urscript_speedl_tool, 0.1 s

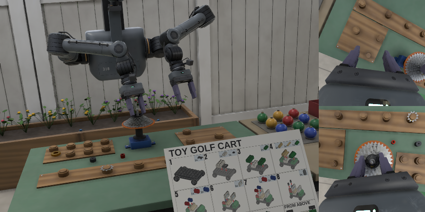R -120 429 1406, 22 88 -43, -89 0 -46, 42. L 97 398 1491, 22 88 -43, -89 0 -46, 68. Base. Camera 581, -2 28 96, 100 6 0

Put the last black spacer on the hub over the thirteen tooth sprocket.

speedl(in_tool([-0.006, -0.003, -0.003, 0.00, 0.00, 0.00]), a=5) # right
rq_move(168) # right
speedl(in_tool([0.000, 0.000, 0.000, 0.00, 0.00, 0.00]), a=5) # left
rq_move(70) # left
set_base([0.000, 0.000, 0.00])
